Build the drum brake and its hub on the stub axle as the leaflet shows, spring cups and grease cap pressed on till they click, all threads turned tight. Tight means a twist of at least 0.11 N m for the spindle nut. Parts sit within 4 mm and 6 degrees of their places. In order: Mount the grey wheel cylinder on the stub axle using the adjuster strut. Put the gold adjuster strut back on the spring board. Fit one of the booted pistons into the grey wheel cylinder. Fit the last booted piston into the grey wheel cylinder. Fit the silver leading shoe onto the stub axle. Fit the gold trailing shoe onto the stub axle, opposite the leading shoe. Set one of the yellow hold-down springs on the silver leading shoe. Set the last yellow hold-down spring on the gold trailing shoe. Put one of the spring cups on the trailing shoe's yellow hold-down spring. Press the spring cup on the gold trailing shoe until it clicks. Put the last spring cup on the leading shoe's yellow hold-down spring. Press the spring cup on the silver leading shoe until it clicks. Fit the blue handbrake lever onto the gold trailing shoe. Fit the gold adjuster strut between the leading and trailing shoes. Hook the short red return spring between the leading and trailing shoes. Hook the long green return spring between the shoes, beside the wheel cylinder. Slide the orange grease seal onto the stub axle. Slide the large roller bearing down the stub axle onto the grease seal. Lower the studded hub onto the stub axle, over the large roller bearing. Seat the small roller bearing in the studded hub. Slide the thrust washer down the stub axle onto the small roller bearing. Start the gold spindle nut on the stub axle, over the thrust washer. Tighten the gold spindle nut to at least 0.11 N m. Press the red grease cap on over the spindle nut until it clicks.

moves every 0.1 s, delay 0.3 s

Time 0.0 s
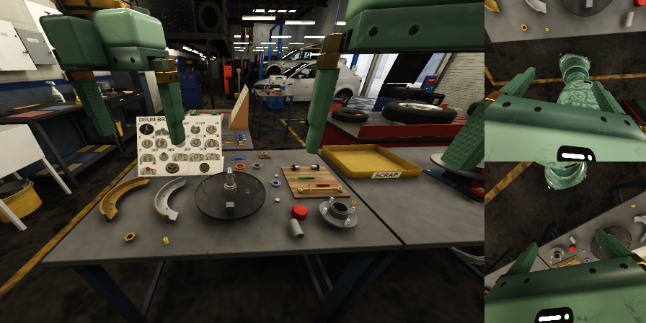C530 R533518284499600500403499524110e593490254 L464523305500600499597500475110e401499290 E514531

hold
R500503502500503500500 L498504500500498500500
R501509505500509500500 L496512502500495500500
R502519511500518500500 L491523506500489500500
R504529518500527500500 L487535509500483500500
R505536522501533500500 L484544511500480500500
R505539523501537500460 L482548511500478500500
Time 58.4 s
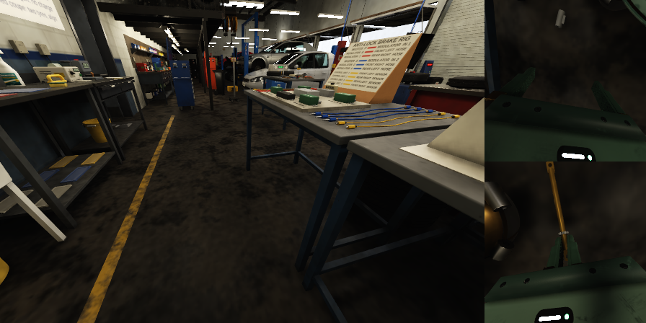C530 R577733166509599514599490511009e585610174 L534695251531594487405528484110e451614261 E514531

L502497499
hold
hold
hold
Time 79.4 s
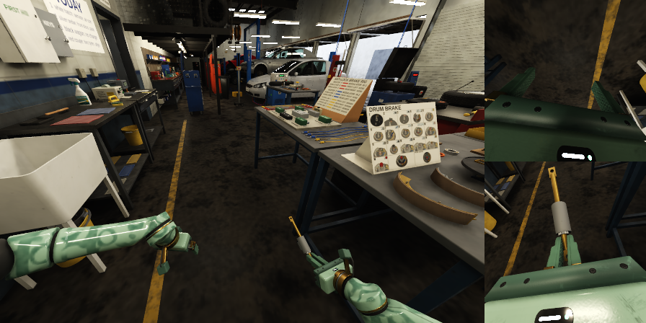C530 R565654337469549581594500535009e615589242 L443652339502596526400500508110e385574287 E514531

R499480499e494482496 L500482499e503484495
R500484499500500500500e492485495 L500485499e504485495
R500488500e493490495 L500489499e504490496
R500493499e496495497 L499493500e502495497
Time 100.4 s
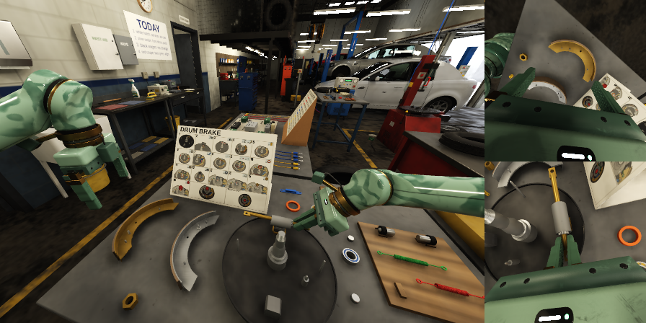C530 R539599328439578516526500597009e612529265 L418568329500600500490500599110e373540279 E514531

R500503499500500500500
R500503499
R500501499500500500500
hold
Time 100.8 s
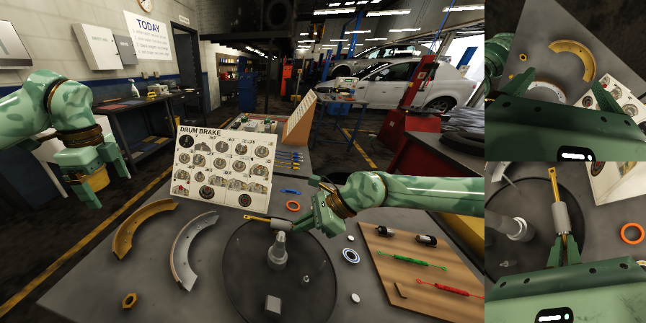C530 R539601328442580516526500597009e611529267 L418568329500600500490500599110e373540279 E514531

hold
hold
hold
hold
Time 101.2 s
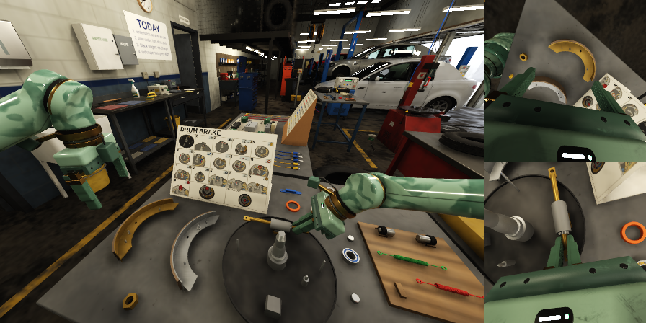C530 R539602328442580515526500597009e611529267 L418568329500600500490500599110e373540279 E514531

R506499498
R513499496
R516499495
R515500495
R514500496
R514499496
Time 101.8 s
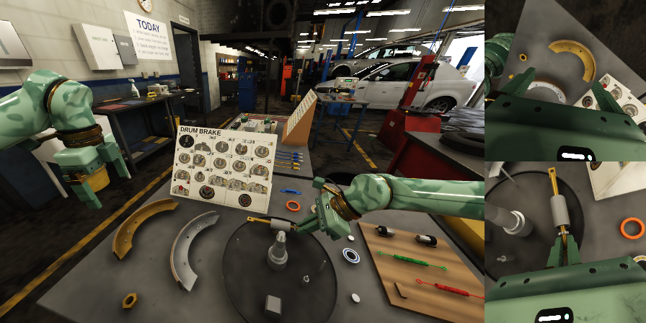C530 R543602327442580516526500597009e612529265 L418568329500600500490500599110e373540279 E514531

R515499495
R514499495500500499500
R509499497
hold
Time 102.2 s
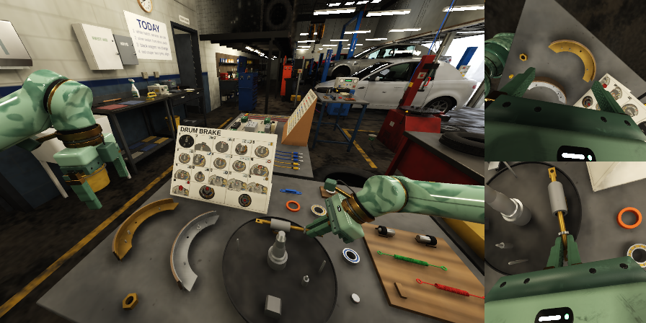C530 R549603325442580516526500597009e616530261 L418568329500600500490500599110e373540279 E514531

hold
hold
hold
hold
hold
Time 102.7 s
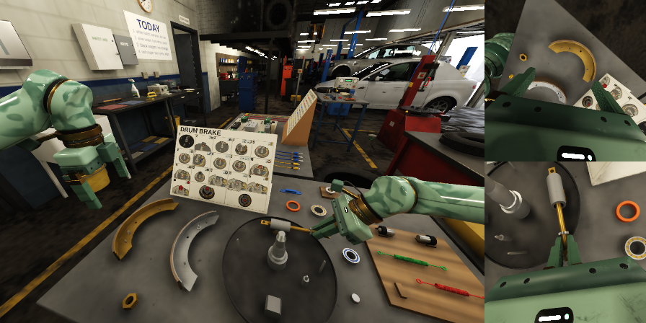C530 R552603324443581515526500597009e618530259 L418568329500600500490500599110e373540279 E514531

R500499500
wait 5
R504499498
R508499497
R510499497
R510499496
R512499496
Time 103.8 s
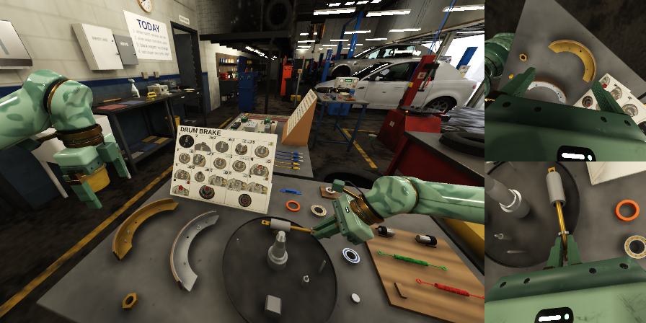C530 R553602324443581516526500597009e619530259 L418568329500600500490500599110e373540279 E514531

R513499496e504498494
R515499495
R518499495
R519499494
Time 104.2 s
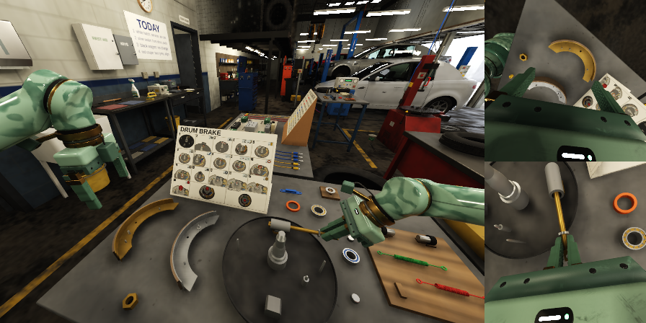C530 R558602322443580516526500597009e621531256 L418568329500600500490500599110e373540279 E514531

R519499494
R519499494
R519499495
R519499495e508507487
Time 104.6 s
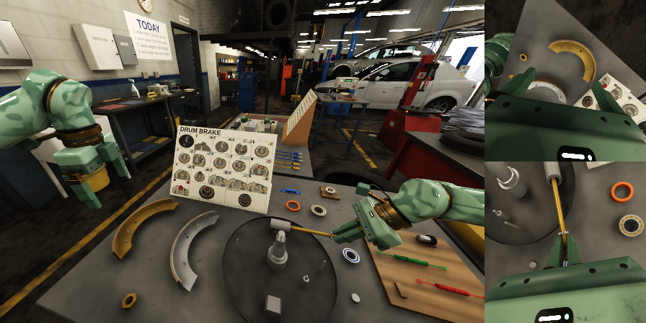C530 R566602320443580516526500597009e624531251 L418568329500600500490500599110e373540279 E514531

R517499495e507508489
R510499496e504506494
R503500498e501502499
hold
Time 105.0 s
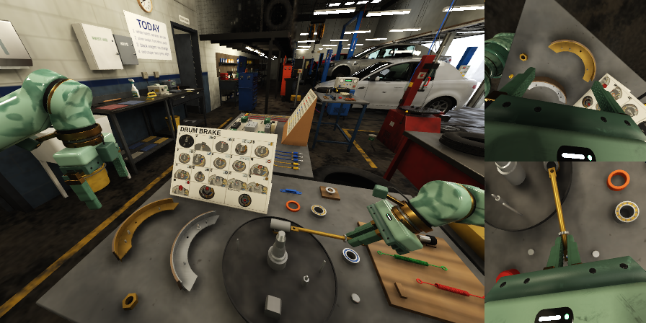C530 R575602318443580516526500597009e627533246 L418568329500600500490500599110e373540279 E514531

hold
hold
hold
hold
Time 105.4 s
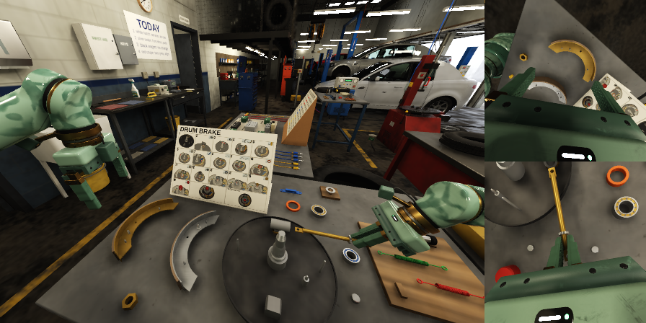C530 R576602317443580516526500597009e628534244 L418568329500600500490500599110e373540278 E514531

R503495498
R509491494
R522491487
R535492480
R545496474499501501500e513510464
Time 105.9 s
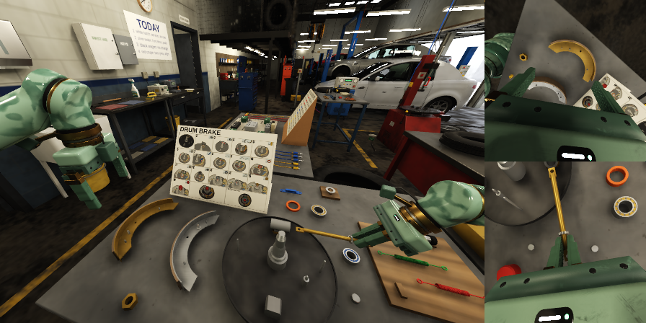C530 R577601317443580516526500597009e629533244 L418568329500600500490500599110e373540278 E514531

R550499470
R553503468
R553505469500501500500
R552506469
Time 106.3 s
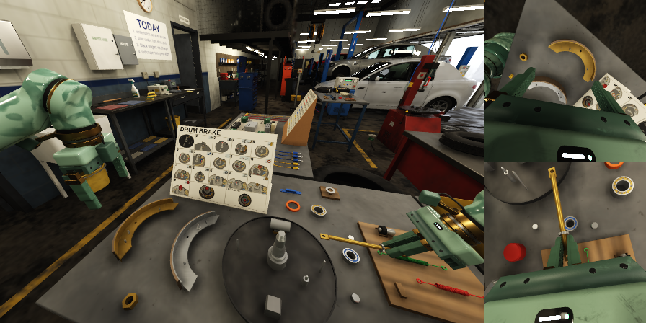C530 R593599307442580516527500596009e633535232 L418568329500600500490500599110e373540279 E514531

R552506469
R548508472
R540510476
R528510483
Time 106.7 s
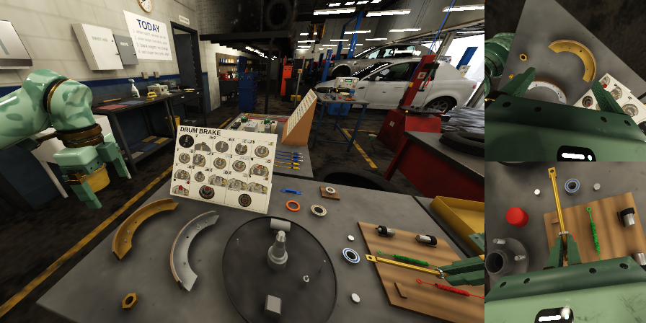C530 R616601294442580517528500596009e636540217 L418568329500600500490500599110e373540279 E514531

R515508491
R506505496
hold
R500499499500501500500
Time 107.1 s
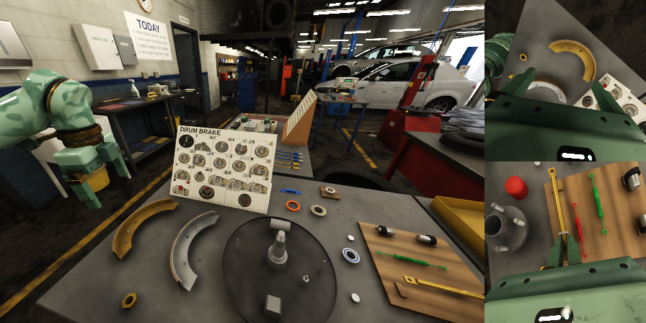C530 R631605285442580517528500596009e636543211 L418568329500600500490500599110e373540279 E514531

R500499500
R500499500500500500500
hold
hold
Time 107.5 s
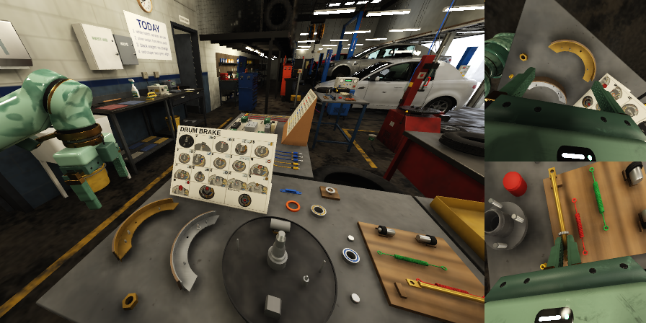C530 R632606284443580517529500596009e637543211 L418568329500600500490500599110e373540279 E514531

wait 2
R498507500
R496515500
R496517500
R497515500
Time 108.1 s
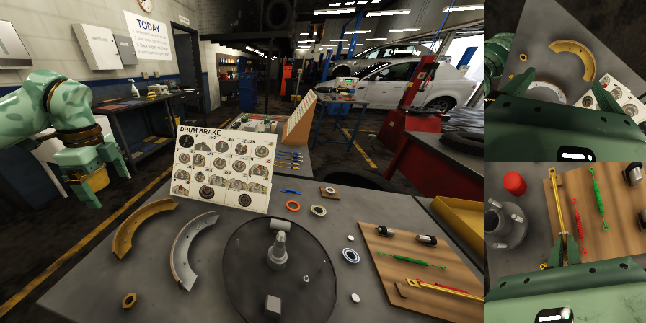C530 R632606285443580517528500596009e637543211 L418568329500600500490500599110e373540279 E514531

R498511500
R499507499
R500503499
hold
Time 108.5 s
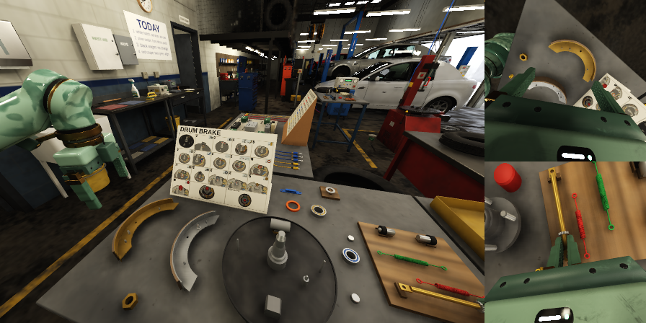C530 R631613285443580517528500596009e637544213 L418568329500600500490500599110e373540279 E514531

hold
R501501499499500499510
hold
hold
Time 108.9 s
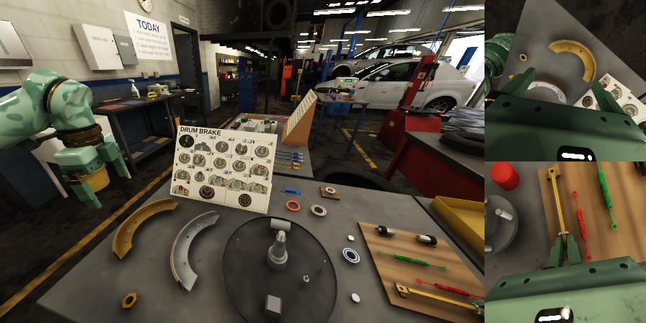C530 R631615285442580517529500596009e637545214 L418568329500600500490500599110e373540279 E514531

hold
hold
hold
R500493500
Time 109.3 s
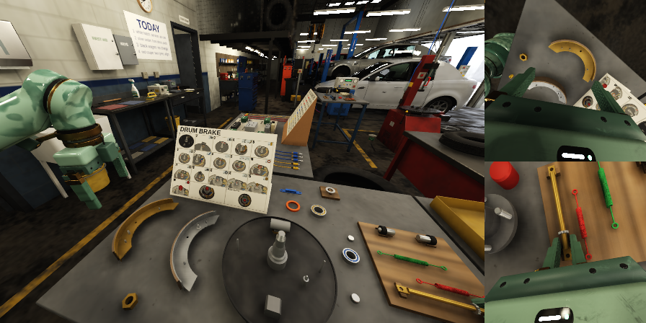C530 R631615285442580517529500596019e637545214 L418568329500600500490500599110e373540279 E514531

R500485501500500499500
R498476504500500498500
R495471511499500496500
R491476525498500492500
R487484539496499487523
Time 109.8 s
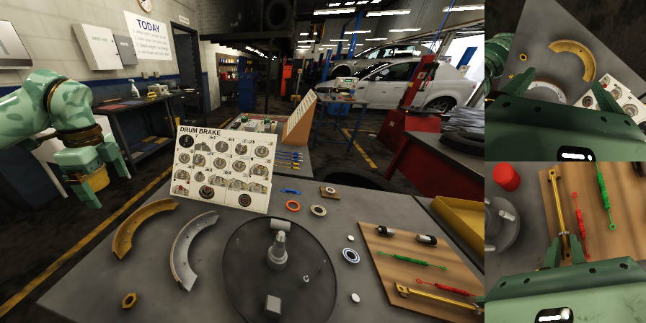C530 R631612285443581517529500596019e637544213 L418568329500600500490500599110e373540279 E514531

R484492548495499484500
R483497553495500482500
R482498554495500481500
R481497554495500481500
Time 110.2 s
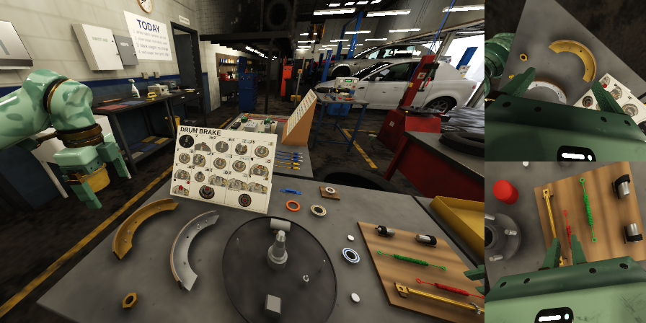C530 R627602295453587514528500596034e636540220 L418568329500600500490500599110e373540279 E514531

R482497553496500481500
R484498549496500482500
R488498537497500486500
R493498524499500491500
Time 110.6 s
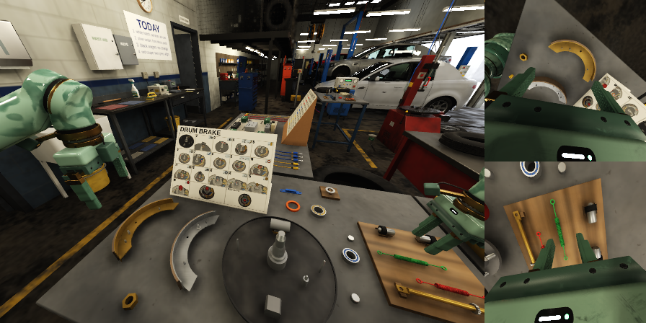C530 R619601319479598505528501596042e627533246 L418568329500600500490500599110e373540279 E514531

R498499510500500496500
hold
hold
hold
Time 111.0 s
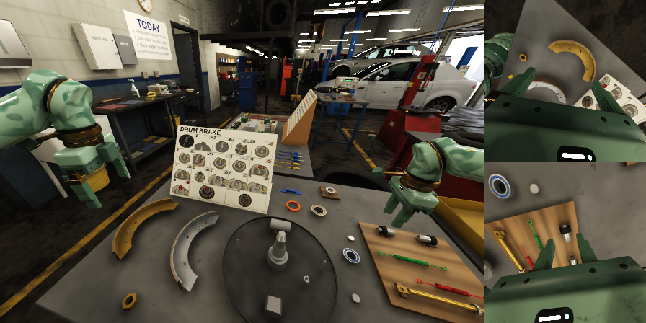C530 R614600335499600500528501596042e614531265 L418568329500600500490500599110e373540278 E514531

R500499500
hold
hold
R497512498
R494524496500501500500
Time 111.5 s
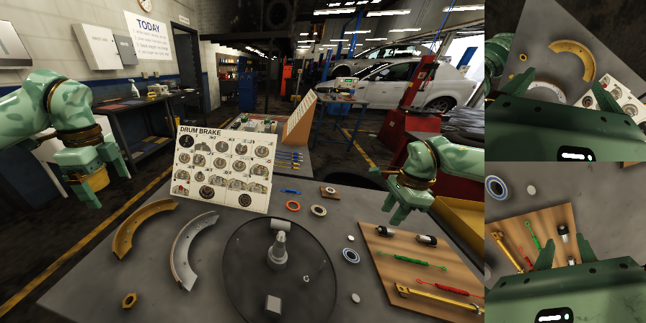C530 R614600336500600500528500596042e613531266 L418568329500600500490500599110e373540279 E514531

R495527497
R498523499
R499517499
R499512499
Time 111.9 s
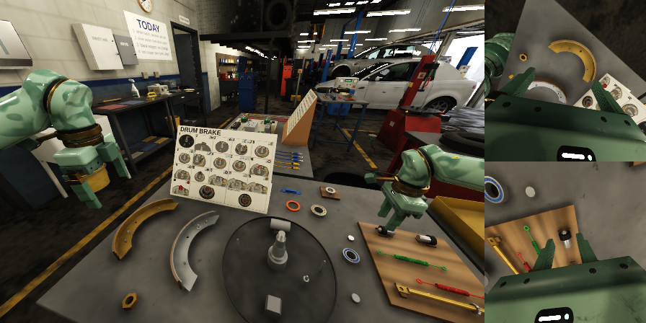C530 R612607335500600500529500596042e613534266 L418568329500600500490500599110e373540279 E514531

hold
R500501500
hold
R500500499500500500475
